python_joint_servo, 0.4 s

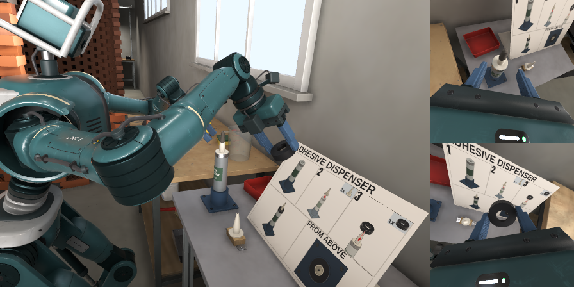R joints 103 57 -79 104 -109 86 -170, 555 -288 329, 61 -7 -79, 45 -79 42, 56. L joints 71 30 -58 124 -130 90 51, 473 34 256, 62 -34 -70, -46 -89 2, 64. Torso joints 331. Base. Camera 235 -826 543, 27 90 -33, 96 -27 5
right.servo_j([1.791, 0.989, -1.380, 1.814, -1.895, 1.504, -2.971])
right.gripper.move(0.056)
left.servo_j([1.238, 0.531, -1.012, 2.159, -2.269, 1.570, 0.897])
left.gripper.move(0.064)
torso.move(0.331)
base.move(0.000, 0.000, 0.000)

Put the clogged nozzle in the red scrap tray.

right.servo_j([1.790, 0.990, -1.379, 1.812, -1.896, 1.503, -2.975])
right.gripper.move(0.045)
left.servo_j([1.247, 0.494, -1.048, 2.128, -2.316, 1.606, 0.931])
